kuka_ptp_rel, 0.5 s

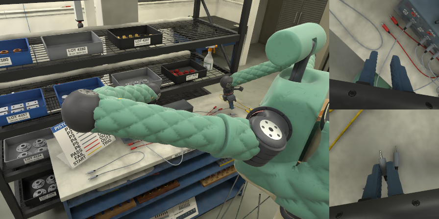R joints 109 89 -136 128 -108 89 -4, 433 -550 55, -24 -24 -94, -72 69 1, 10. L joints 112 44 -121 127 -103 69 -86, 654 154 211, 26 5 -97, 18 -98 0, 23. Torso joints 787. Camera -20 901 957, 49 -68 -55, -80 -60 3

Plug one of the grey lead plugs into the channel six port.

R: PTP_REL {A1 -11.35, A2 -11.54, A3 13.35, A4 3.94, A5 -0.65, A6 3.32, A7 -18.96}
R: GRIP(0.0)
L: PTP_REL {A1 0.41, A2 -0.27, A3 -0.53, A4 0.08, A5 0.03, A6 -0.36, A7 0.27}
SET_torso({t1 0.9})
